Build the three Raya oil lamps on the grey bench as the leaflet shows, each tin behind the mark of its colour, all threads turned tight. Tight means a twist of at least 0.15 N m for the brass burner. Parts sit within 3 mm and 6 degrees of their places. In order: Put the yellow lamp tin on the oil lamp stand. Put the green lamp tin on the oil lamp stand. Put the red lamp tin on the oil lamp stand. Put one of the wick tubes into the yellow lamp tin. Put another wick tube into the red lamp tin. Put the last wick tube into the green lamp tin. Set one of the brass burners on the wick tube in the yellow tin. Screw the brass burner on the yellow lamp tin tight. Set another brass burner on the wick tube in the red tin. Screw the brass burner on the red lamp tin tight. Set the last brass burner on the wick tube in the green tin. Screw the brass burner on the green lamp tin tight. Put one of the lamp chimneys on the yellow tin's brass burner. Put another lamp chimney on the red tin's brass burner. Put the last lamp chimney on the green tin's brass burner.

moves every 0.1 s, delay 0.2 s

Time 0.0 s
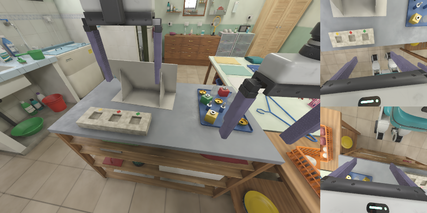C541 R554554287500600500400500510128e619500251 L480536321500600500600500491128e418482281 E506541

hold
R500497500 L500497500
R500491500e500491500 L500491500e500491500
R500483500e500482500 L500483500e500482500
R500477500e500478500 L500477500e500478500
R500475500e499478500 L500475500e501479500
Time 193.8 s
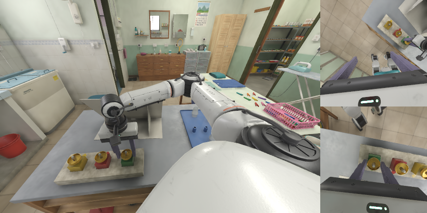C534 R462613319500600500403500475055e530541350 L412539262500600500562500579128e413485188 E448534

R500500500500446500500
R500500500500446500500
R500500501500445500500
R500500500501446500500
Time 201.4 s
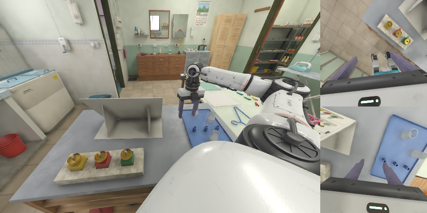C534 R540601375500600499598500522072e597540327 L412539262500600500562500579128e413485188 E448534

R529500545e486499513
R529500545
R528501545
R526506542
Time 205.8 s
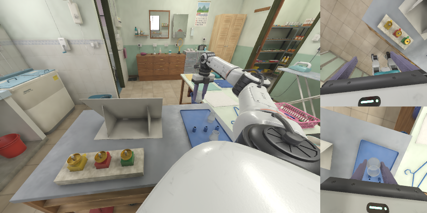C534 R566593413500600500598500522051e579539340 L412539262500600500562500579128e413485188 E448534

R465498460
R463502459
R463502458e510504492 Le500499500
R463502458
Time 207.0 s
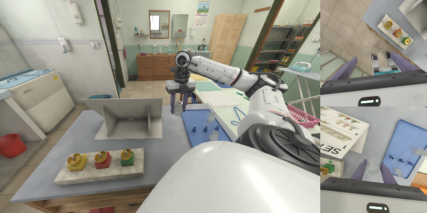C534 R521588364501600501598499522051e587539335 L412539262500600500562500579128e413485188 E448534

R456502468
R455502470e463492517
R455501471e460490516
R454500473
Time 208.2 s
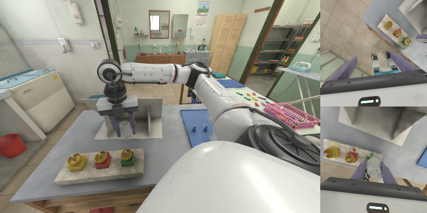C534 R460590329501600500598499522051e531532350 L412539262500600500562500579128e413485188 E448534

R449501486
R449502486
R449502486
R448501486
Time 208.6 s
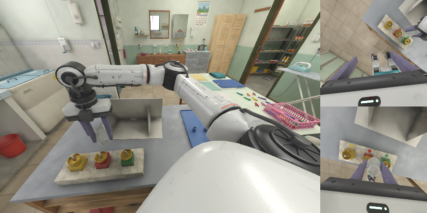C534 R438590322501600500598499522051e509531343 L412539262500600500562500579128e413485188 E448534

R450503487
R458515490
R468526493
R482528497
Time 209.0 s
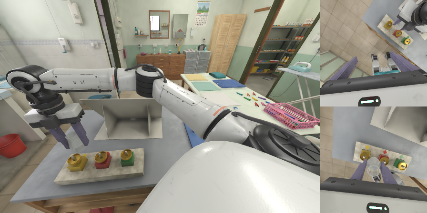C534 R416591316501600499598499522051e488531330 L412539262500600500562500579128e413485188 E448534

R494524500
R500515502
R501505502
hold
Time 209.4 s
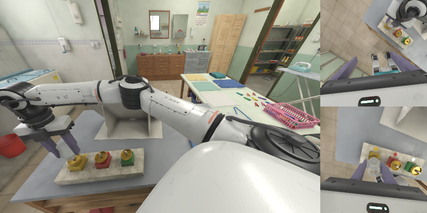C534 R407602313501600500598499522051e481537322 L412539262500600500562500579128e413485188 E448534

R500500500
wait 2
R500501500
R500502500
R500504500
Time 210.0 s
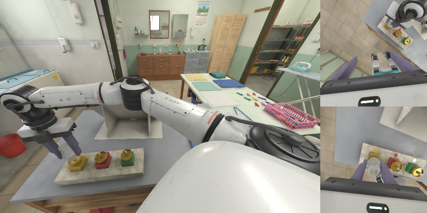C534 R407604314500600500598500522051e481537323 L412539262500600500562500579128e413485187 E448534

R500504500
R500504499
R500504499
R500505500
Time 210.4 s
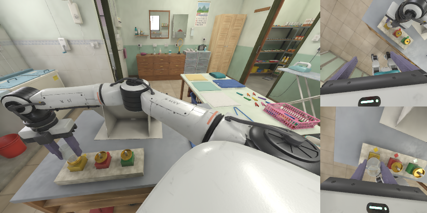C534 R407605314500600500598500522051e481538323 L412539262500600500562500579128e413485187 E448534

R500505500
R500504500
R500504500
R500504500
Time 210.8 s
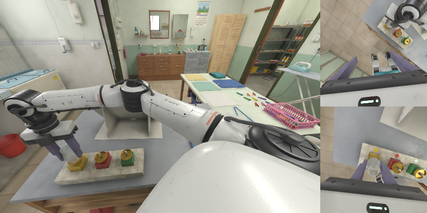C534 R407607314500600500598500522051e481539323 L412539262500600500562500579128e413485187 E448534

hold
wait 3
R500501500500500500517
hold
hold
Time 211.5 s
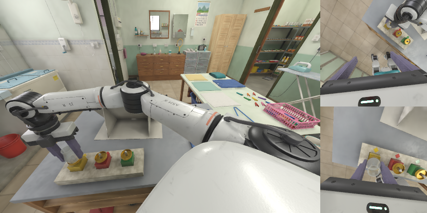C534 R407609314500600500598500522051e481540323 L412539262500600500562500579128e413485188 E448534

hold
hold
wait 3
R500492500
R500481500
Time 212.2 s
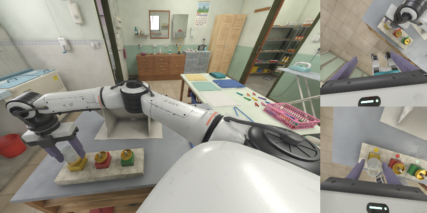C534 R407609314500600500598500522068e481540323 L412539262500600500562500579128e413485187 E448534

R500467500
R501457501500500500504
R507452503
R515455505
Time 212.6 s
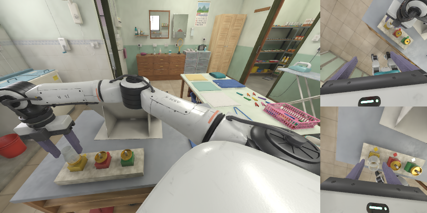C534 R407598314500600500598500522068e481536323 L412539262500600500562500579128e413485187 E448534

R531472511
R545490516
R551501519
R551505518
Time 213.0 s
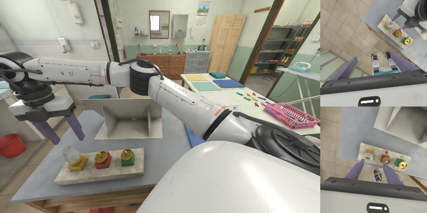C534 R417583317500600501598500522072e488527328 L412539262500600500562500579128e413485188 E448534

R552507517
R552507518
R552507518
R552506518
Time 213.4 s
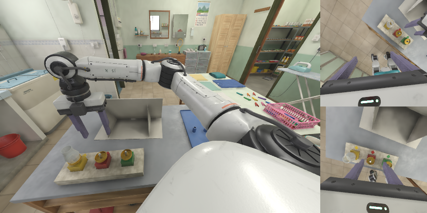C534 R439585325499600501598501522072e508529343 L412539262500600500562500579128e413485188 E448534

R552506518
R552506519
R551507519e552503502
R551507519
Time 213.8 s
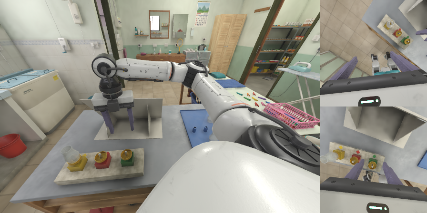C534 R461587333499600500598501522072e531532349 L412539262500600500562500579128e413485187 E448534

R550505520
R550505521
R550506521
R550506521
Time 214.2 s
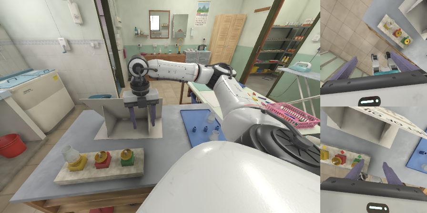C534 R484589342499600500598501522072e555534349 L412539262500600500562500579128e413485188 E448534

R549506522
R549505523
R549505523
R549506523
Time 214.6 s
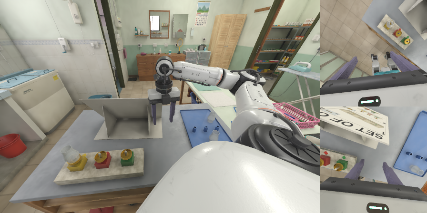C534 R505592351499600500597501522072e576538342 L412539262500600500562500579128e413485188 E448534

R548506524
R548505525
R548505526e521504478
R547505526e516506481
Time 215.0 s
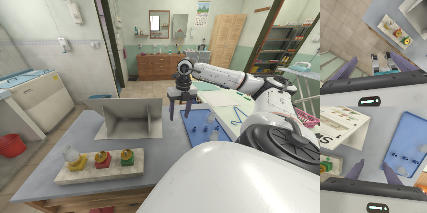C534 R527594362500600500597500522072e592540331 L412539262500600500562500579128e413485188 E448534

R547505526
R547505526
R547506526
R547506527
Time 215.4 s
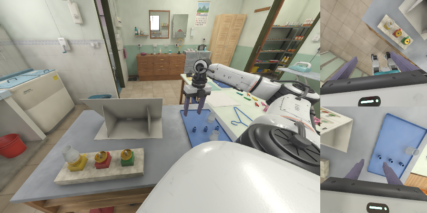C534 R548596373500600499598501522072e600542323 L412539262500600500562500579128e413485187 E448534

R547505527e503503495
R547505527
R547505527
R546506527
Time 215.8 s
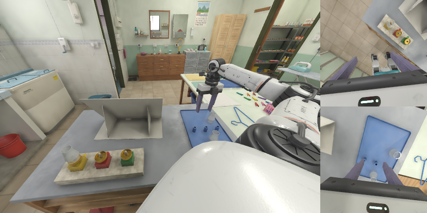C534 R569599385500600499598501522072e603542319 L412539262500600500562500579128e413485188 E448534

R542510525
R535516521
R521521513
R506522505
